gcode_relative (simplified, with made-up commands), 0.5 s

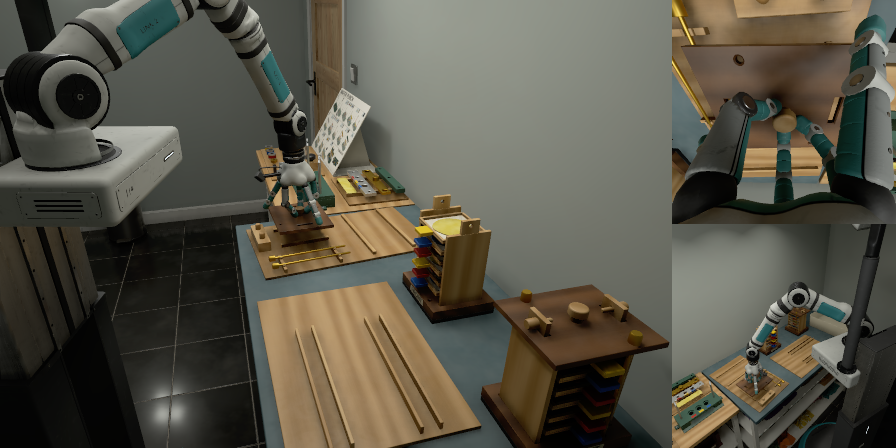R 378 474 96, 5 2 -100, 59 81 4, 21, tips 0 -18 146, 100 -32 140, 11 16 146, -11 15 146, -100 -32 140. Base. Camera 520 -746 647, -3 90 -44, 100 3 -1

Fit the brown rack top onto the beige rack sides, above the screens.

G91 G1 X-0.5 Y0.5 Z-0.7 A0.0 B-0.2 C0.0 S6.5
M100 (base) 0.0 0.8 0.0
